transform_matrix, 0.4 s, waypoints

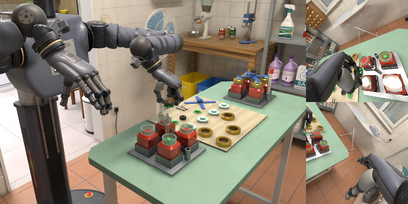R 490 -225 287, 1 0 -100, 94 34 0, 96, tips 15 -12 123, 21 106 124, 4 106 125, -13 107 122, -28 104 102. L 508 124 160, 0 0 -100, -95 -32 0, 3, tips 18 -34 106, 18 -58 108, 7 -44 64, -10 -43 57, -22 -41 52. Base. Camera 990 -634 557, -54 74 -39, 81 59 -1
right matrix: -0.339 0.941 0.005 0.490 0.941 0.339 -0.002 -0.225 -0.003 0.004 -1.000 0.287; gripper: 0.096; thumb: 0.015 -0.012 0.123; index: 0.021 0.106 0.124; middle: 0.004 0.106 0.125; ring: -0.013 0.107 0.122; little: -0.028 0.104 0.102
left matrix: 0.324 -0.946 0.004 0.508 -0.946 -0.324 -0.002 0.124 0.003 -0.004 -1.000 0.160; gripper: 0.003; thumb: 0.018 -0.034 0.106; index: 0.018 -0.058 0.108; middle: 0.007 -0.044 0.064; ring: -0.010 -0.043 0.057; little: -0.022 -0.041 0.052
base: 0.000 0.000 0.000

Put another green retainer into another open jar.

right matrix: -0.339 0.941 0.005 0.490 0.941 0.339 -0.001 -0.225 -0.003 0.005 -1.000 0.287
left matrix: 0.231 -0.973 0.003 0.481 -0.973 -0.231 -0.002 0.051 0.003 -0.002 -1.000 0.142; gripper: 0.000; thumb: 0.017 -0.035 0.105; index: 0.019 -0.055 0.106; middle: 0.007 -0.044 0.066; ring: -0.010 -0.042 0.059; little: -0.021 -0.041 0.053
base: 0.000 0.000 0.001
